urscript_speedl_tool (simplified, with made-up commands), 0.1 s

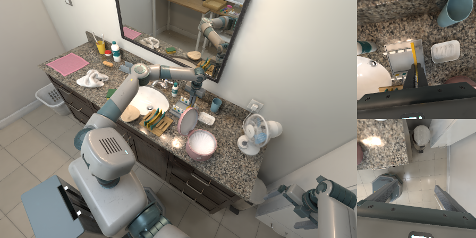R 503 732 113, 0 100 0, 67 0 -74, 128. L 184 881 803, -1 100 0, 84 0 -54, 7. Base. Camera 984, 8 80 60, 99 -10 0

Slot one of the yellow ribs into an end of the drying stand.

right: speedl(in_tool([0.000, 0.000, 0.000, 0.00, 0.00, 0.00]), a=5)
right: rq_move(0)
left: speedl(in_tool([0.000, 0.000, 0.000, 0.00, 0.00, 0.00]), a=5)
left: rq_move(255)
set_base([0.000, 0.000, 0.00])
